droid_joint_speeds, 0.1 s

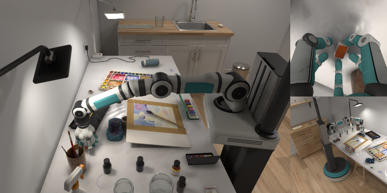R joints -11 82 33 0 66 -81, 787 139 23, 0 0 -100, -4 100 0, 50, tips 0 -33 147, 32 -10 147, 19 27 146, -19 27 147, -32 -10 147. Torso joints 691. Base. Camera 390 914 891, 9 -83 -55, -99 -13 3

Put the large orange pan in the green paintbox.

[0.00, 0.00, 0.00, 0.00, 0.00, 0.00, 0.68, 0.000, 0.000, 0.000, 0.000, 0.000, 0.000, 0.000, 0.000, 0.000, 0.000, 0.000, 0.000, 0.000, 0.000, 0.000, 0.000, 0.000, 0.000, 0.00]
